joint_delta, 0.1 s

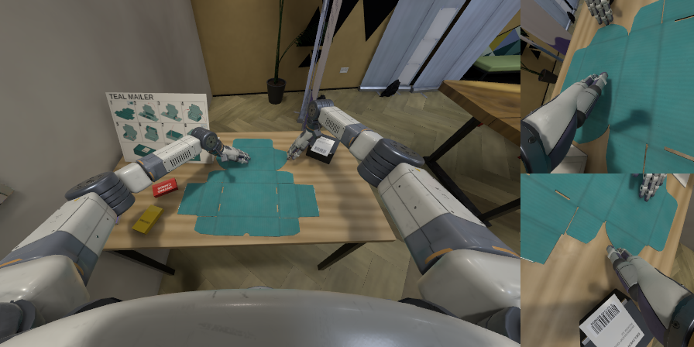R joints 72 15 -72 34 75 -79 -61, 678 -227 828, -10 -50 -86, 18 84 -51, 27, tips 55 104 74, 27 144 96, 3 148 108, -18 145 97, -40 123 85. L joints 58 29 -70 69 69 -56 -15, 636 136 786, -9 13 -99, -65 74 16, 31, tips 55 -104 75, 27 -145 96, 4 -154 101, -18 -144 98, -40 -123 85. Torso joints 696. Base. Head 0 52. Camera 121 -1 1401, 62 0 -79, 0 -100 0

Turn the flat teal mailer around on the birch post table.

R503477500470499502491503i500500500m501505495r500500500l500500500 L508473483452509461483485t500500500i500501501m505528523r500499500l500500500 T499 B500500500
